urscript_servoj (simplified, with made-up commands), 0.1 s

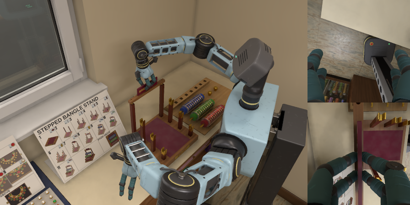R joints 106 25 -98 71 -81 103 63, 544 -168 333, -6 -18 -98, -95 32 0, 0, tips 19 -7 130, 19 9 131, -19 9 130, -19 -7 131. L joints -16 120 11 129 -71 66 -48, 368 300 256, 0 0 -100, 0 -100 0, 112, tips 19 66 131, 19 -66 131, -19 -66 131, -19 66 131. Torso joints 812. Base. Camera 50 791 1174, 32 -67 -66, -90 -43 0
right: servoj([1.8486, 0.4338, -1.7191, 1.2370, -1.4100, 1.7948, 1.1058])
right: rq_move(255)
right: set_thumb([0.019, -0.007, 0.130])
right: set_index([0.019, 0.009, 0.131])
right: set_middle([-0.019, 0.009, 0.130])
right: set_ring([-0.019, -0.007, 0.131])
left: servoj([-0.2843, 2.1027, 0.1891, 2.2494, -1.2328, 1.1591, -0.8356])
left: rq_move(0)
left: set_thumb([0.019, 0.066, 0.131])
left: set_index([0.019, -0.066, 0.131])
left: set_middle([-0.019, -0.066, 0.131])
left: set_ring([-0.019, 0.066, 0.131])
set_torso([0.812])
set_base([0.000, 0.000, 0.0000])

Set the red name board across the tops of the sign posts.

right: servoj([1.8311, 0.4418, -1.7256, 1.2543, -1.4191, 1.7736, 1.1139])
right: set_thumb([0.019, 0.012, 0.120])
right: set_index([0.019, -0.023, 0.110])
right: set_middle([-0.019, -0.021, 0.110])
right: set_ring([-0.019, 0.022, 0.111])
set_base([0.000, 0.000, -0.0001])
